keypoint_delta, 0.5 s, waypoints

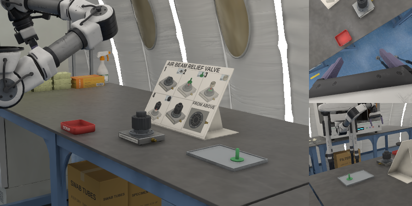R -405 150 1637, 33 92 19, 33 8 -94, 110. Base. Camera 464, 0 18 98, 100 0 0

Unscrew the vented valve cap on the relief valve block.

R498499498501499500501499500 B508506500
